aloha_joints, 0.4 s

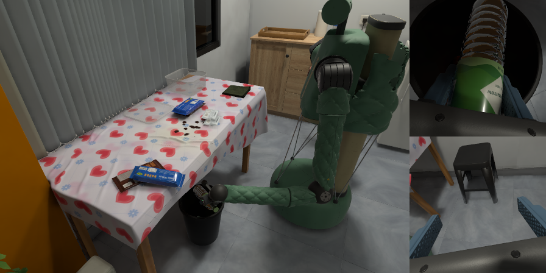R joints -41 11 103 116 -73 98 -53, -5 -778 789, 86 6 -50, 7 -100 0, 110. L joints -7 20 19 96 -126 77 -63, 610 498 357, 43 -43 -80, -71 -71 0, 59. Torso joints 462. Base. Camera 324 1451 1430, 24 -80 -54, -96 -27 -3
[-0.123, 0.352, 0.333, 1.682, -2.197, 1.351, -1.092, 0.54, -0.714, 0.191, 1.802, 2.024, -1.279, 1.709, -0.922, 1.00, 0.462, 0.000, 0.000, 0.000]

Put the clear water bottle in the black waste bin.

[-0.022, 0.360, 0.142, 1.571, -2.503, 1.386, -0.937, 0.50, -0.714, 0.191, 1.801, 2.023, -1.279, 1.709, -0.923, 1.00, 0.463, 0.000, 0.000, 0.000]
